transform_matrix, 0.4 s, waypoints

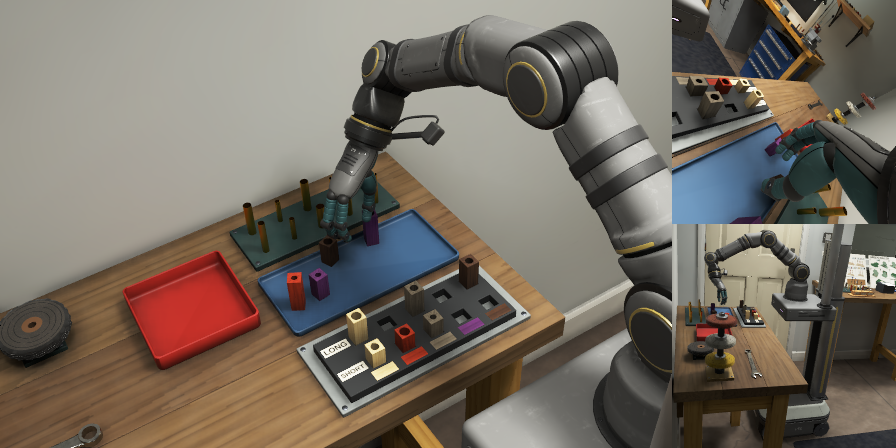R 509 119 908, -1 0 -100, -28 96 0, 35, tips 13 16 105, 20 63 105, 6 64 106. Base. Camera -247 513 1673, 67 -33 -67, -50 -86 -8
matrix: -0.960 -0.280 -0.012 0.509 -0.280 0.960 -0.001 0.119 0.011 0.003 -1.000 0.908; gripper: 0.035; thumb: 0.013 0.016 0.105; index: 0.020 0.063 0.105; middle: 0.006 0.064 0.106
base: 0.000 0.000 0.000

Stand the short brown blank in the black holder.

matrix: -0.924 -0.382 -0.002 0.544 -0.382 0.924 -0.003 0.145 0.003 -0.002 -1.000 0.885; middle: 0.006 0.064 0.105
